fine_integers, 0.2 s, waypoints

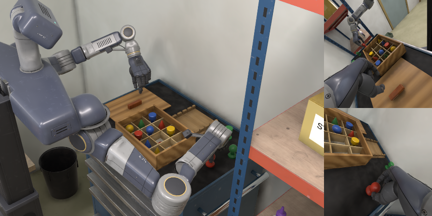R 521 -306 64, 3 3 -100, 77 64 4, 16, tips 15 25 125, 15 69 125, 7 44 71, -10 41 62, -21 39 56. L 532 153 128, 0 -3 -100, 22 97 -3, 18, tips 15 -24 124, 15 -70 125, 6 -43 74, -10 -40 66, -22 -39 59. Base. Camera -350 -1043 1090, 53 62 -58, 76 -65 0
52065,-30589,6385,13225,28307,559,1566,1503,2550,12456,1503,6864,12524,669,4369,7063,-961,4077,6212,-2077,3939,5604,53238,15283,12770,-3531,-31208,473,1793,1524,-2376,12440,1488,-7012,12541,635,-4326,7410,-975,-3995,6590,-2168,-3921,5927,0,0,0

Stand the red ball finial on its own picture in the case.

51470,-28749,10330,13046,28415,580,97,1506,3398,12272,1585,6075,12352,668,4370,6831,-962,4082,5942,-2078,3938,5407,53214,15277,12770,-3533,-31213,489,1804,1519,-2401,12438,1451,-6973,12588,628,-4334,7366,-976,-3996,6604,-2126,-3919,5865,-12,17,-1
